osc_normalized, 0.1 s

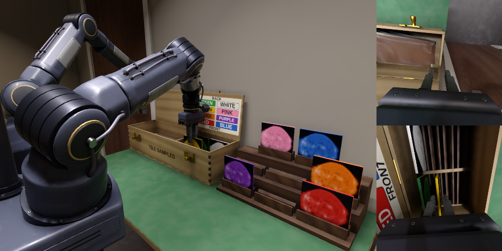R 599 57 108, 0 0 -100, -100 0 0, 18. L 585 414 187, 21 0 -98, 0 100 0, 28. Base. Camera -38 -610 412, 66 71 -25, 73 -68 -3

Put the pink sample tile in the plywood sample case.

[0.000, 0.000, 0.000, 0.000, 0.000, 0.000, 0.67, 0.000, 0.000, 0.000, 0.000, 0.000, 0.000, 0.49, 0.000, 0.000, 0.000]
